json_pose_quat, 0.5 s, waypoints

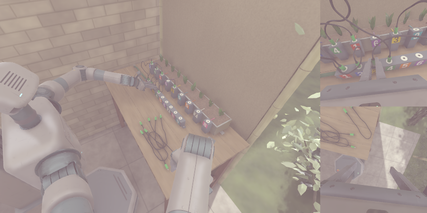R 405 -446 259, 0 0 -100, 0 -100 0, 128. L 761 282 66, 83 -13 -54, -16 -99 -1, 12. Base. Camera 219 -554 885, 40 56 -73, 81 -59 -1
{"right": {"position": [0.405, -0.446, 0.259], "rotation": [0.002, -1.000, 0.000, 0.001], "gripper": 0.128}, "left": {"position": [0.761, 0.282, 0.066], "rotation": [0.036, 0.875, -0.073, 0.477], "gripper": 0.012}, "base": [0.000, 0.000, 0.000]}

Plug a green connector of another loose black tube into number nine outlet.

{"right": {"position": [0.407, -0.445, 0.260], "rotation": [0.001, -1.000, -0.001, 0.001]}, "left": {"position": [0.761, 0.283, 0.067], "rotation": [0.036, 0.875, -0.073, 0.476], "gripper": 0.030}}
